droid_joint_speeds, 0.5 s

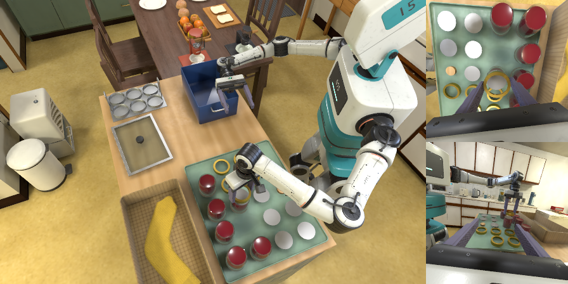R joints 69 29 -74 58 -23 82 -95, 501 -12 184, -33 94 -9, 94 33 0, 104. L joints 90 61 -81 93 -90 99 160, 480 362 131, 0 0 -100, 78 62 0, 73. Torso joints 385. Base. Camera 553 795 1068, 4 -57 -82, -100 -8 0

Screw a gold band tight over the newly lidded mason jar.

[0.00, 0.00, 0.00, 0.00, 0.00, 0.00, 0.00, 0.19, -0.09, 0.03, -0.02, 0.03, -0.03, -0.10, -0.31, 0.48, 0.000, 0.000, 0.000, 0.000]
